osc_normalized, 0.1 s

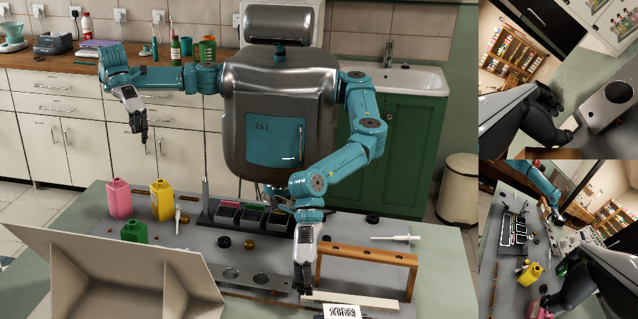R 464 -330 254, -1 1 -100, 72 70 0, 40, tips 15 9 124, 15 84 126, 6 44 74. L 734 182 59, -1 15 -99, -100 -7 0, 38, tips 15 -20 125, 24 -73 125, 6 -73 125. Base. Camera 1622 247 834, -86 -21 -46, -24 97 0

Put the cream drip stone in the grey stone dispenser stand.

[0.000, 0.000, 0.000, 0.000, 0.000, 0.000, 0.18, 0.000, 0.000, 0.000, 0.000, 0.000, 0.000, 0.000, 0.000, 0.000, 0.000, 0.000, 0.000, 0.000, 0.000, 0.000, 0.20, 0.000, 0.000, 0.000, 0.000, 0.000, 0.000, 0.000, 0.000, 0.000, 0.000, 0.000, 0.000]
